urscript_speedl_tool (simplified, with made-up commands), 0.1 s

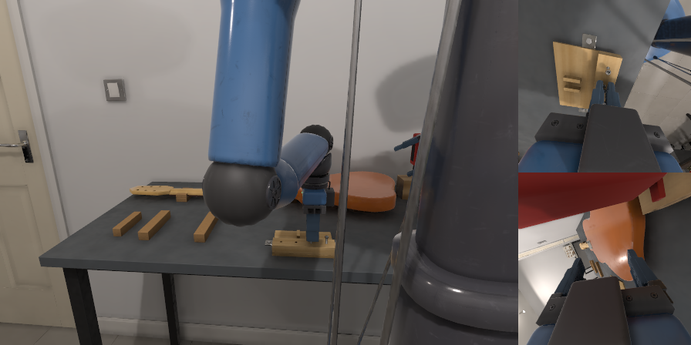R 461 238 945, -78 50 37, 45 87 -22, 81. L 119 341 654, 0 100 0, -11 0 -99, 8. Base. Camera 391, -1 27 96, 100 2 0

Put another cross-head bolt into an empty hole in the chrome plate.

right: speedl(in_tool([0.000, 0.000, 0.000, 0.00, 0.00, 0.00]), a=5)
right: rq_move(35)
left: speedl(in_tool([0.000, -0.001, -0.050, 0.00, 0.00, 0.00]), a=5)
left: rq_move(255)
set_base([0.000, 0.000, 0.00])
